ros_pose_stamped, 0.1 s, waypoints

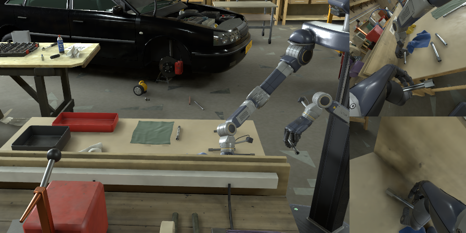R 632 -47 824, 0 0 -100, 53 85 0, 14, tips 17 26 107, 17 68 108, 6 43 74, -10 40 66, -21 39 59. L 337 14 961, 0 -1 -100, -97 25 0, 10, tips 10 -32 123, 26 -54 124, 5 -60 125, -10 -43 56, -22 -41 51. Base. Camera 1506 891 1744, -48 -77 -43, -85 53 -1
right_pose: {position: {x: 0.6317, y: -0.0474, z: 0.8240}, orientation: {x: 0.277, y: 0.961, z: 0.000, w: 0.001}}
right_gripper: {position: 0.0142}
right_thumb: {thumb_x: 0.0171, thumb_y: 0.0263, thumb_z: 0.1068}
right_index: {index_x: 0.0175, index_y: 0.0676, index_z: 0.1080}
right_middle: {middle_x: 0.0062, middle_y: 0.0433, middle_z: 0.0738}
right_ring: {ring_x: -0.0101, ring_y: 0.0400, ring_z: 0.0656}
right_little: {little_x: -0.0213, little_y: 0.0390, little_z: 0.0592}
left_pose: {position: {x: 0.3373, y: 0.0140, z: 0.9611}, orientation: {x: 0.614, y: -0.789, z: 0.001, w: 0.004}}
left_gripper: {position: 0.0095}
left_thumb: {thumb_x: 0.0097, thumb_y: -0.0325, thumb_z: 0.1234}
left_index: {index_x: 0.0260, index_y: -0.0537, index_z: 0.1243}
left_middle: {middle_x: 0.0046, middle_y: -0.0603, middle_z: 0.1251}
left_ring: {ring_x: -0.0102, ring_y: -0.0427, ring_z: 0.0558}
left_little: {little_x: -0.0220, little_y: -0.0415, little_z: 0.0510}
base: {forward: 0.0000, left: 0.0000, turn_left: 0.000}

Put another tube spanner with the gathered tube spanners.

right_pose: {position: {x: 0.6322, y: -0.0473, z: 0.8230}, orientation: {x: 0.276, y: 0.961, z: 0.000, w: 0.003}}
right_gripper: {position: 0.0146}
right_thumb: {thumb_x: 0.0178, thumb_y: 0.0259, thumb_z: 0.1069}
right_index: {index_x: 0.0167, index_y: 0.0676, index_z: 0.1074}
right_middle: {middle_x: 0.0062, middle_y: 0.0433, middle_z: 0.0737}
right_ring: {ring_x: -0.0097, ring_y: 0.0400, ring_z: 0.0649}
right_little: {little_x: -0.0211, little_y: 0.0390, little_z: 0.0589}
left_pose: {position: {x: 0.3374, y: 0.0136, z: 0.9614}, orientation: {x: 0.614, y: -0.789, z: 0.003, w: 0.005}}
left_gripper: {position: 0.0000}
left_thumb: {thumb_x: 0.0175, thumb_y: -0.0703, thumb_z: 0.1048}
left_index: {index_x: 0.0189, index_y: -0.0355, index_z: 0.1143}
left_middle: {middle_x: 0.0049, middle_y: -0.0426, middle_z: 0.1159}
left_ring: {ring_x: -0.0097, ring_y: -0.0414, ring_z: 0.0569}
left_little: {little_x: -0.0214, little_y: -0.0410, little_z: 0.0514}
base: {forward: 0.0001, left: -0.0005, turn_left: 0.000}
